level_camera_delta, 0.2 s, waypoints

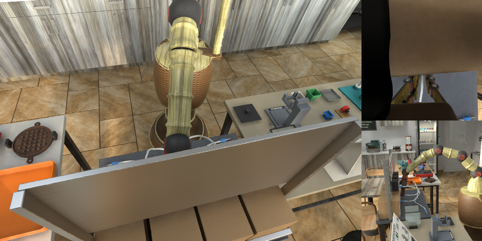R -22 811 279, -12 97 -22, -95 -18 -25, 16. Base. Camera 876, 3 78 62, 100 -4 0

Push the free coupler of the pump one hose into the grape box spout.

R501501500500500500520 B500499500
